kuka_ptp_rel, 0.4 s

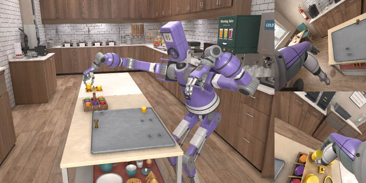R joints 135 61 -87 71 66 -77 43, 630 -474 208, 0 0 -100, 84 -54 0, 17, tips 15 24 124, 16 68 125, 6 44 63, -10 43 56. L joints 154 93 -76 119 94 -96 26, 389 392 300, 0 0 -100, -100 0 0, 96, tips 15 12 123, 21 -106 124, 4 -106 125, -13 -107 122. Torso joints 329. Base. Camera 1301 1219 632, -53 -80 -27, -83 56 -2

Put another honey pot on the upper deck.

R: PTP_REL {A1 -0.32, A2 0.11, A3 -0.04, A4 0.31, A5 -0.11, A6 0.24, A7 0.32}
R: GRIP(1.5)
